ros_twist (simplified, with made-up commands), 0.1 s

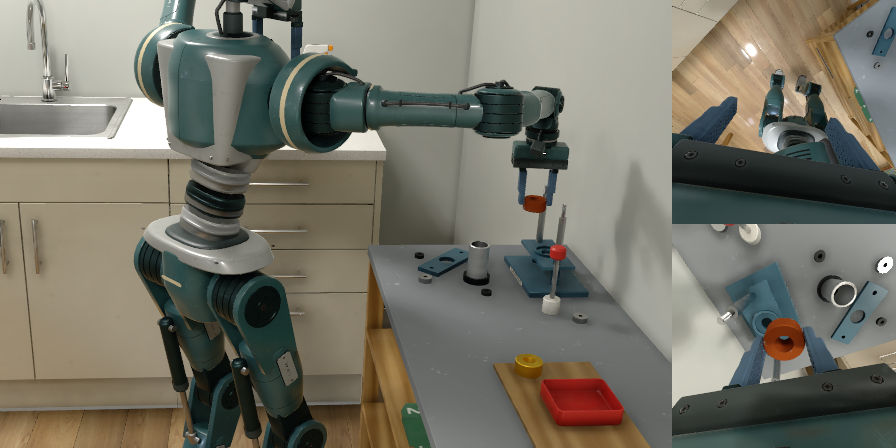R 514 -413 1013, 1 -2 -100, -64 77 -2, 47. L 260 126 1271, 0 0 -100, 0 -100 0, 110. Base. Camera -1093 -1340 1626, 68 64 -36, 69 -72 4

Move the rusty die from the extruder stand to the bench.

right_twist: {linear: {x: -0.191, y: 0.094, z: -0.031}, angular: {x: 0.04, y: 0.01, z: 0.00}}
right_gripper: {position: 0.038}
left_twist: {linear: {x: 0.000, y: 0.000, z: 0.000}, angular: {x: 0.00, y: 0.00, z: 0.00}}
left_gripper: {position: 0.110}
cmd_vel: {linear: {x: 0.000, y: 0.000}, angular: {z: 0.00}}
